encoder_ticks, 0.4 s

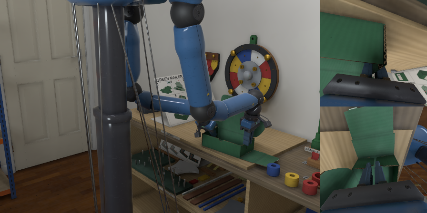R joints -8 8 87 9 -90 -100, 493 -126 82, 5 16 -99, -95 -30 -10, 13. L joints -38 -7 90 -37 -64 64, 452 79 58, 61 22 -77, -28 96 5, 13. Torso joints 784. Base. Camera -584 -1170 685, 48 83 -29, 86 -50 0
1961,2138,3034,2145,1019,915,13,1616,1965,3077,1627,1315,2774,13,784,0,0,2048

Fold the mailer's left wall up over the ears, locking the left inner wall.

1961,2139,3026,2145,1025,914,13,1623,1964,3071,1632,1332,2778,10,783,0,0,2048
